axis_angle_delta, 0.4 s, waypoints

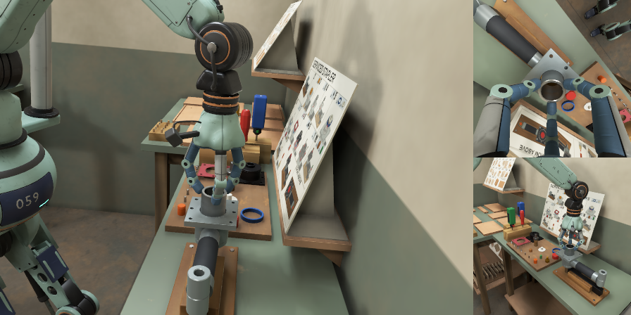R 539 -23 168, -1 0 -100, -50 87 0, 40, tips 0 -28 146, 24 14 146, -25 13 146. Base. Camera 747 -571 466, -28 89 -37, 94 33 8

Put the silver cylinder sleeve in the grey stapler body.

position: 0.0 0.0 -1.0; gripper: 2.6; thumb: 0.0 1.2 -0.4; index: -1.5 -0.8 -0.6; middle: 1.6 -1.0 -0.7
base: 0.0 0.0 0.0
